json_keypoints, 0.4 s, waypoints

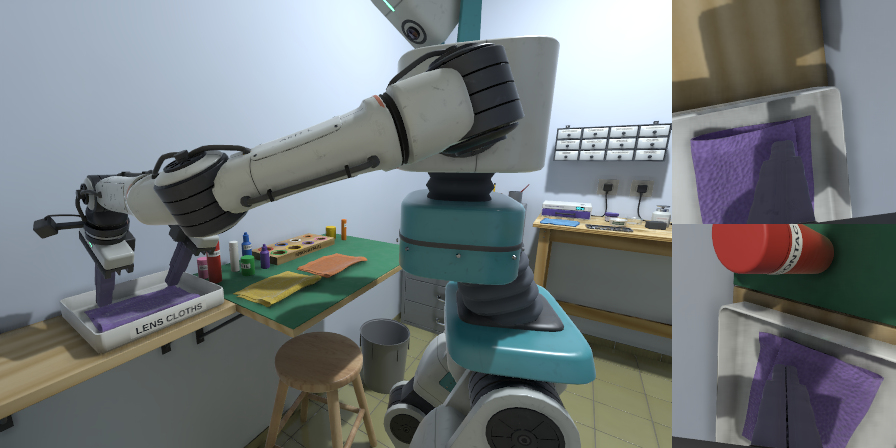R 674 64 47, 48 5 -87, -84 29 -45, 0. L 729 191 45, 43 -14 -89, 84 -29 45, 0. Base. Camera 71 628 336, 31 -93 -21, -95 -31 -1
{"right": {"points": [615.4, 57.7, 151.3, 682.0, 60.9, 51.0, 665.1, 66.7, 42.0]}, "left": {"points": [677.7, 208.2, 152.4, 737.6, 188.0, 49.8, 720.7, 193.8, 40.8]}, "base": [0.0, 0.0, 0.000]}

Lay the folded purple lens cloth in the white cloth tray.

{"right": {"points": [612.2, 57.9, 157.7, 680.3, 60.6, 58.2, 659.4, 67.7, 47.1]}, "left": {"points": [674.6, 209.0, 158.3, 735.6, 188.2, 56.4, 715.3, 195.1, 45.6]}}
